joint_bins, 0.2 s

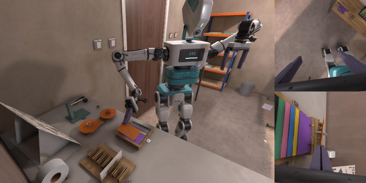R joints 23 92 -79 118 -37 -63 -121, 428 -552 88, 85 -44 -30, 16 -32 93, 2. L joints -22 130 56 123 135 -89 60, 304 216 350, 0 0 -100, 0 -100 0, 128. Torso joints 382. Base. Camera 1025 -593 623, -87 17 -47, 19 98 0

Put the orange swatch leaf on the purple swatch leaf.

122 124 122 123 105 124 126 0 128 128 128 128 128 128 128 255 128 128 128 128
